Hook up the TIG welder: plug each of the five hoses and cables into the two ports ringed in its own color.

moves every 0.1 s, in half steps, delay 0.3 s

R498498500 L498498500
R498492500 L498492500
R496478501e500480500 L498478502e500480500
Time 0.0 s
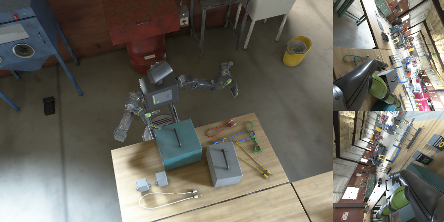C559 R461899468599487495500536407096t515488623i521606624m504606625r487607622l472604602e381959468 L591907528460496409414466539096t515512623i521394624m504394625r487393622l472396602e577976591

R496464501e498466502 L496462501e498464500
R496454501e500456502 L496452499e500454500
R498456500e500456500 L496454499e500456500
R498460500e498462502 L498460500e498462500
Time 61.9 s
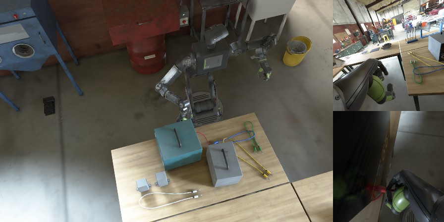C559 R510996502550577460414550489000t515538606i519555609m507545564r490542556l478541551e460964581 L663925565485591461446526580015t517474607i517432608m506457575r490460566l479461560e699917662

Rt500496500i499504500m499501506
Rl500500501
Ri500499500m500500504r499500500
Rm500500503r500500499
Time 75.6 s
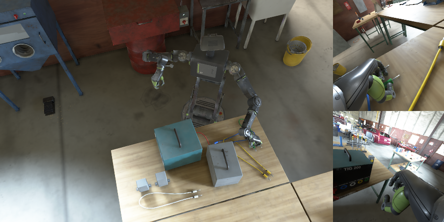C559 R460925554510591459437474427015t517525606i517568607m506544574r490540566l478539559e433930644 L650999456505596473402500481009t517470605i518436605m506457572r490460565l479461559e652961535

L516496534500484500500m500500502
L507498518m500500501r500500501
Lm500500501
hold
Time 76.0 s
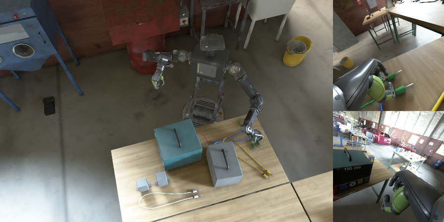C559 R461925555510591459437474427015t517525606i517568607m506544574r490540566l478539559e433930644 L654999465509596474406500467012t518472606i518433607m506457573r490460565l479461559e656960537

L501496504
L502496509500496500500
L504496511
hold
L502496502500498500500
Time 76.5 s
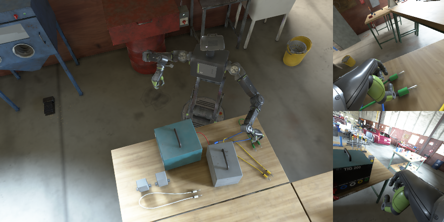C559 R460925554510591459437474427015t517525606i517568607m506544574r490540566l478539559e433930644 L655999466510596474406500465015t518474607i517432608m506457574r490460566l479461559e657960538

hold
hold
hold
L509514506500498500500
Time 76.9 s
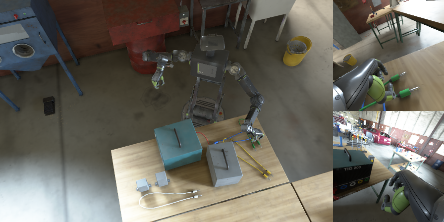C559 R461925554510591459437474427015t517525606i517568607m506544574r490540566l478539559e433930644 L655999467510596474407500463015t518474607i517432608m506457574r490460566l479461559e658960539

L517530509500494500500
L517540509500494500500
L509540506
L505530505500498500500
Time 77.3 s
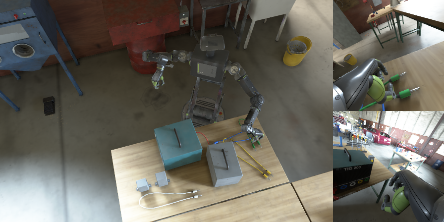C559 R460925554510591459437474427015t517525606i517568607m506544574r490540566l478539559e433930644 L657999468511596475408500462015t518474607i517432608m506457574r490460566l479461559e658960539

L502514502
L500504502
hold
hold
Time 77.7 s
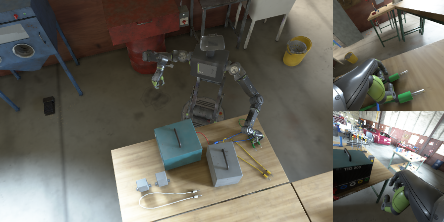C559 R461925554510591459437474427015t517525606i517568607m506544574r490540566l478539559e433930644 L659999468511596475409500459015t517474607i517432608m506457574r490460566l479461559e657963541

Lt500495500i501505500
hold
Li501505500
Li500505500
Lt500498500i500505500
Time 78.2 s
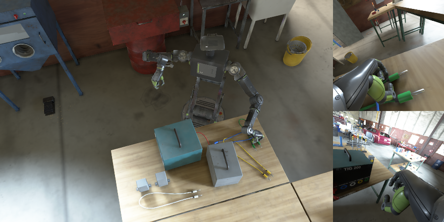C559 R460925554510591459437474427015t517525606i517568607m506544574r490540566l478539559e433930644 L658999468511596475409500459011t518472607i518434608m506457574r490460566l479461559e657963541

Li500505500
Lt500497500i501505500
Lt500496500i501505500
Lt499496500i500505500
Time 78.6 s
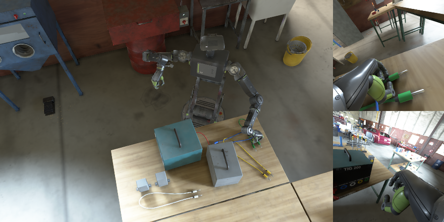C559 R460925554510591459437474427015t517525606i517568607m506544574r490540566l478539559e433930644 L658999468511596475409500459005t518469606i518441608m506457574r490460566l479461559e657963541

Lt500501500i500501500
Lt500494497i501506496m500500499r500500499l500500499
Lt501487492i503512491m500500497r500500497l500500497
Lt502482490i504516489
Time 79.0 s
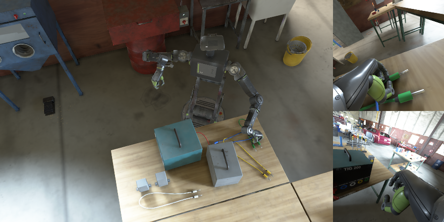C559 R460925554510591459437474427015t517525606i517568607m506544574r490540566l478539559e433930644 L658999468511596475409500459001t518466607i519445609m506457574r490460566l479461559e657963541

L500498502m500500497r500500497l501499497
Lt501489495i502511494m500500497r500500497
Lt500493497i501508497m500500497l501499498
Lm500500497r500500497l500500498
